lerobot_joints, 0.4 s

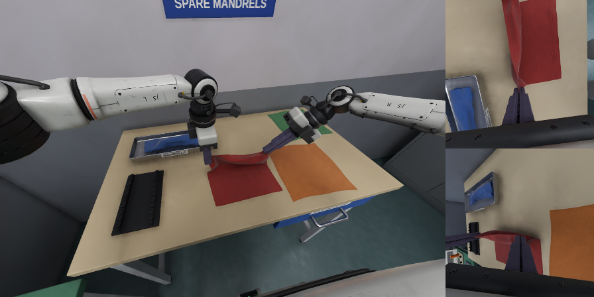R joints 98 67 -108 90 -49 59 -159, 505 -263 934, 14 63 -77, -17 -75 -64, 2. L joints 99 2 -100 72 -81 83 -19, 499 -36 936, 5 0 -100, -100 -3 -5, 2. Torso joints 352. Base. Head -12 44. Camera 150 -17 1325, 70 -15 -69, -21 -98 0
{"right_j1.pos": 97.8, "right_j2.pos": 66.9, "right_j3.pos": -108.2, "right_j4.pos": 90.1, "right_j5.pos": -49.4, "right_j6.pos": 59.5, "right_j7.pos": -158.5, "right_grip.pos": 1, "left_j1.pos": 99.5, "left_j2.pos": 2.1, "left_j3.pos": -100.3, "left_j4.pos": 72.0, "left_j5.pos": -80.8, "left_j6.pos": 82.6, "left_j7.pos": -19.4, "left_grip.pos": 1, "t1.pos": 351.9, "forward.pos": 0.0, "left.pos": 0.0, "turn_left.pos": 0.0, "pan.pos": -11.9, "tilt.pos": 44.0}

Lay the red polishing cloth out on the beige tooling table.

{"right_j1.pos": 91.9, "right_j2.pos": 59.7, "right_j3.pos": -108.1, "right_j4.pos": 79.4, "right_j5.pos": -45.9, "right_j6.pos": 57.4, "right_j7.pos": -165.2, "right_grip.pos": 0, "left_j1.pos": 94.8, "left_j2.pos": -0.6, "left_j3.pos": -102.8, "left_j4.pos": 63.4, "left_j5.pos": -84.2, "left_j6.pos": 78.6, "left_j7.pos": -24.8, "left_grip.pos": 0, "t1.pos": 353.9, "forward.pos": -0.1, "left.pos": 0.0, "turn_left.pos": 0.0, "pan.pos": -11.9, "tilt.pos": 44.0}
